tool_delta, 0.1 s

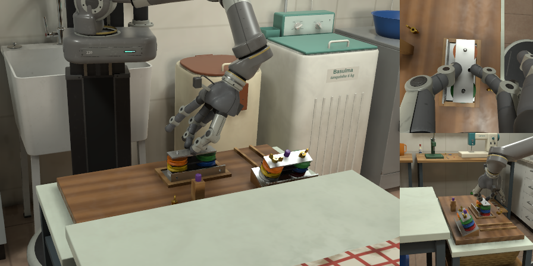R -2 533 1264, -52 82 -24, -42 0 91, 14, tips 0 -20 176, 30 95 176, 0 17 178, -30 95 176. Camera 1439, 1 37 93, 100 -3 0

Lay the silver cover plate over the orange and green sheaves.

R498500503500500500498t500499499i500518490m500501499r500519488
